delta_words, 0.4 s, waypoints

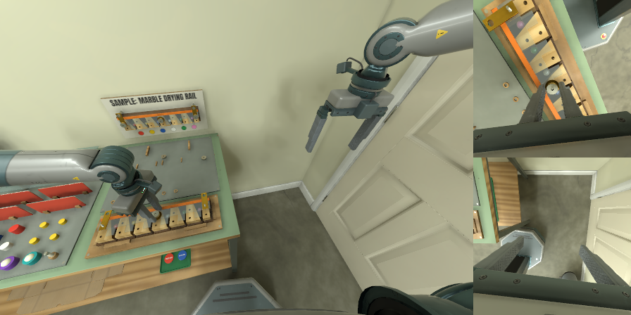R 290 321 361, 0 100 0, 100 0 7, 128. L -288 536 247, 0 100 0, -11 0 -99, 33. Base. Camera 597, 0 72 70, 100 0 0

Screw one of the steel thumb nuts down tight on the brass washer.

R up 1 tipaway 0 L right 0 ccw 1 close 33 B500500500
